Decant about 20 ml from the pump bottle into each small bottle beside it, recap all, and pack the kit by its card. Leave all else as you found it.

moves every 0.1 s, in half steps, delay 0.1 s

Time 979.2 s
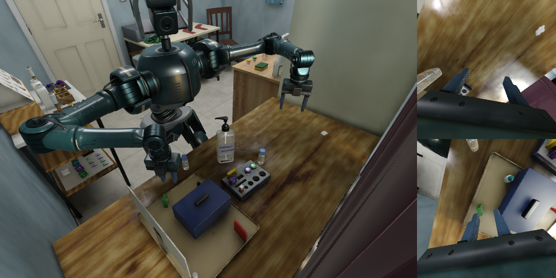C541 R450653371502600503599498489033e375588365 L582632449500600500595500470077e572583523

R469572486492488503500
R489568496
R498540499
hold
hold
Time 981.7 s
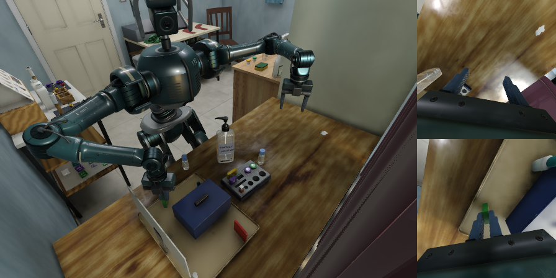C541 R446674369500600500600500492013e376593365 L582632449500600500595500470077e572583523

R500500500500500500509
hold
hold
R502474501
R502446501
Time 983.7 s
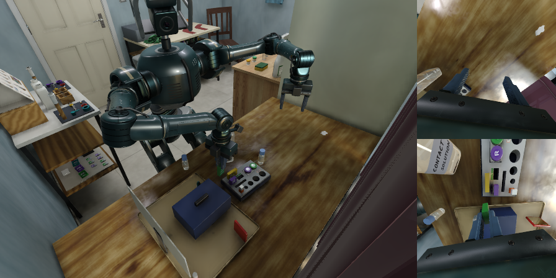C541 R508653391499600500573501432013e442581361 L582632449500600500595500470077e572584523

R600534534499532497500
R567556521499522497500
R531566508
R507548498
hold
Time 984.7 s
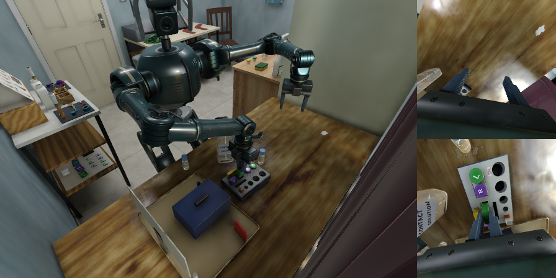C541 R523666397500600500562500421013e457589368 L582632449500600500595500470077e572584523

hold
hold
hold
R500502500
R500506504
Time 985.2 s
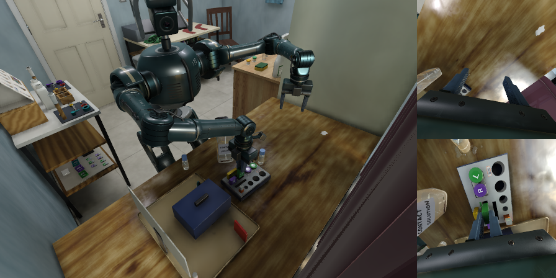C541 R523666396500600500562500421013e457589367 L582632449500600500595500470077e572584523

R500508504500498500500
R500510504
R499512502
R500514500
R500512500
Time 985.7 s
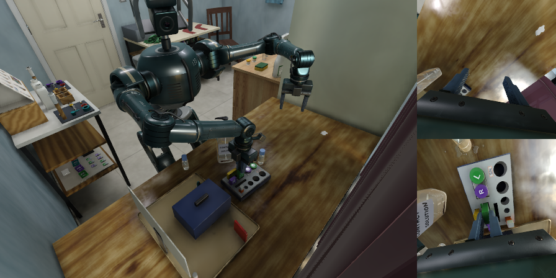C541 R523668397500600500562500422013e457591368 L582632449500600500595500470077e572584523

R500512500
R500512500
R500512500
R500512500
R500512500
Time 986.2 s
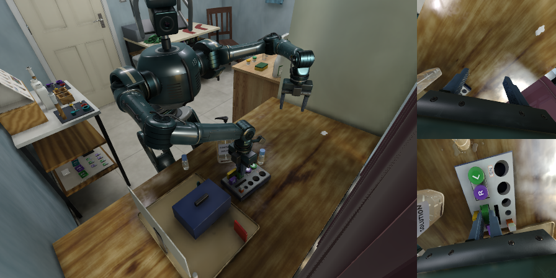C541 R523672397500600500562500422013e458592368 L582632449500600500595500470077e572584523

R500512500
R500512500
R500510500
R500506500
hold
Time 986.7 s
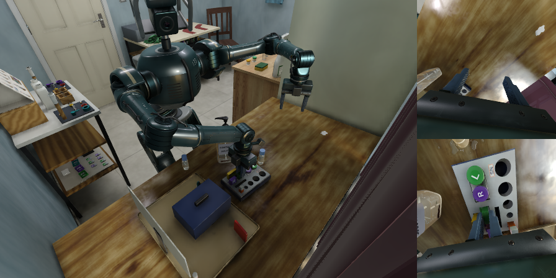C541 R523674397500600500562500422013e458594368 L582632449500600500595500470077e572584523

hold
hold
R500500500500500500510
R500500500500500500507
hold
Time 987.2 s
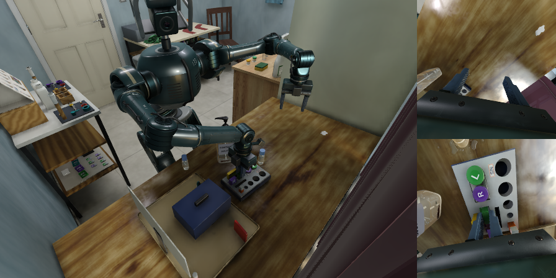C541 R523674397500600500562500422020e458594368 L582632449500600500595500470077e572584523

hold
R500486496
R499458491
R496446471500484500500
R493460435502450501500
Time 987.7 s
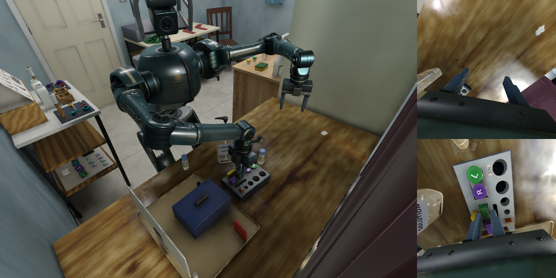C541 R522668394500600500566499424020e456590367 L582632449500600500595500470077e572584523

R488480401502424501503
R487492382501412503500
R484496378499410502503
R485498377500408500500
R486498379500410500500
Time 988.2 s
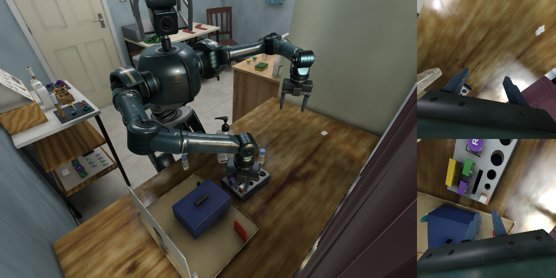C541 R519664365500600500599500489024e446592362 L582632449500600500595500470077e572584523

R486498379499410502500
R486496385499414502500
R489496400500424500503
R493498429500444500500
R496500464500470500500
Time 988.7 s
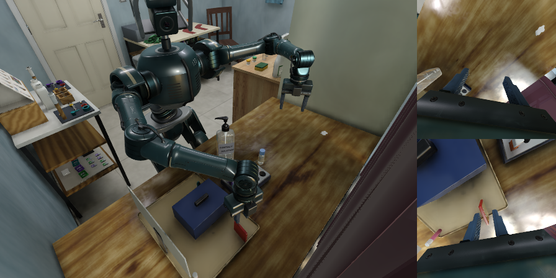C541 R516664337500600501583500556027e446595362 L582632449500600500595500470077e572584523

hold
hold
hold
hold
hold
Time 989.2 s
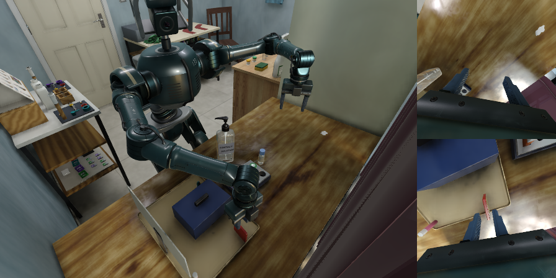C541 R516664337500600500582500558027e446595362 L582632449500600500595500470077e572584523

R502500501
hold
R501500503
hold
hold
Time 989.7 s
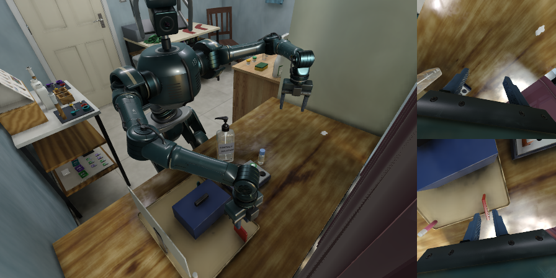C541 R516664337500600500582500558027e446595362 L582632449500600500595500470077e572584523

R497504503499500502497
R495510509499498502496
R494516510500496500500
R495520509500496500497
R495532507
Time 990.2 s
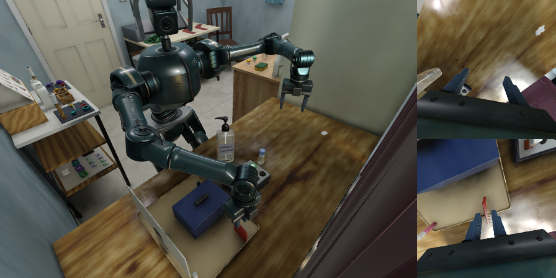C541 R515667339499600500580500559020e445596361 L582632449500600500595500470077e572584523

R496540505500500500497
R497530503
R500510500
hold
R500500500500500500497
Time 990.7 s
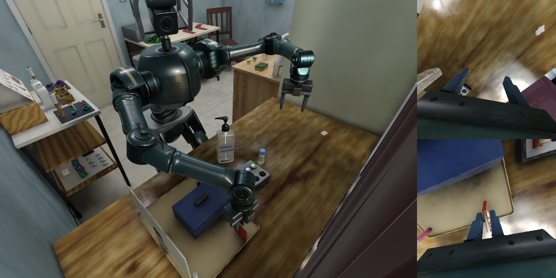C541 R515672340500600500581500559017e445599361 L582632449500600500595500470077e572584523

R500500500500500500496e502490501
Re502490501
R500500500500500500497
R500500500
R500500500500500500497
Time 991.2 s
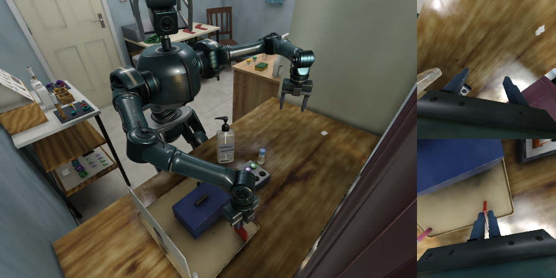C541 R514673340499600500581500559009e446598361 L582632449500600500595500470077e572583523

hold
hold
hold
hold
R500482500
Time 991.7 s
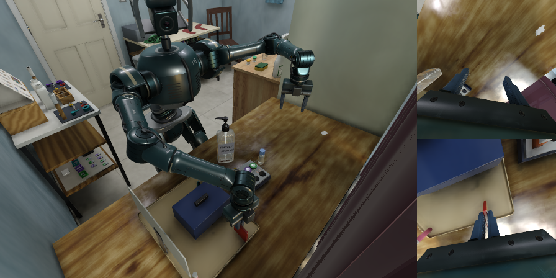C541 R514672340499600500581500559007e446598361 L582632449500600500595500470077e572583523

R500466500
R502450505
R502448516500506500500
R509448544498538499500
R514456576498574499500
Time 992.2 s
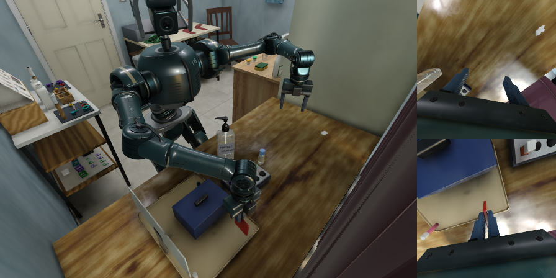C541 R515661344500600499586500550007e443591360 L582632449500600500595500470077e572583523

R517464596500592500500
R518470605500596500500
R519472606501596498500
R519472606501596498500
R518474603501598498500e530468518
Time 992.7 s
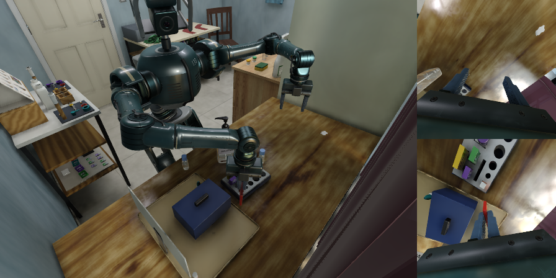C541 R520652370500600500595500469007e446584362 L582632449500600500595500470077e572583523

R516482598500594500500
R514510580500574500500
R509542559500552500500
R506568530500528500500
R502572511
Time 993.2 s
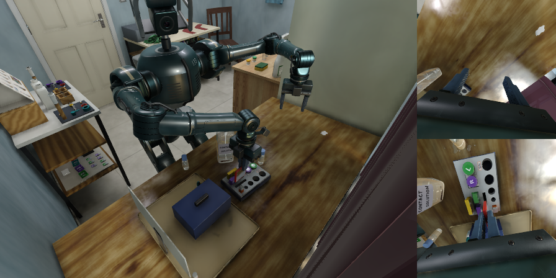C541 R523658389499600500563500422007e454584366 L582632449500600500595500470077e572583523

R500550500
hold
hold
hold
hold
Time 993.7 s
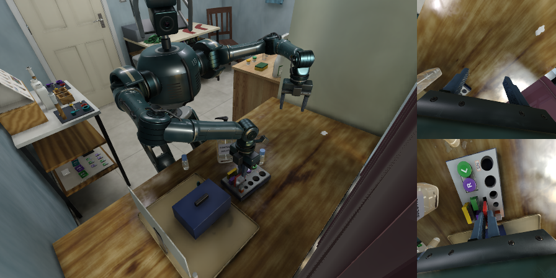C541 R523664389499600500563500422007e455587367 L582632449500600500595500470077e572583523

R500500500
R503500503500502500500
R506502507
R509502510
R508504507
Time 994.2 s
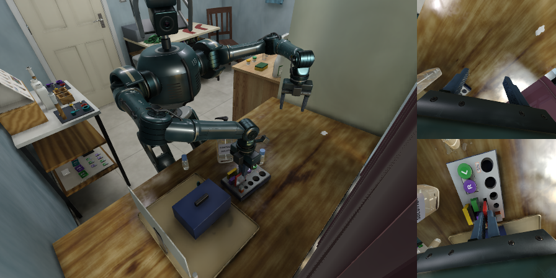C541 R524664390499600500562500422007e456588367 L582632449500600500595500470077e572583523

R503508503
R500512500
R501512498
R501510498
R500500500
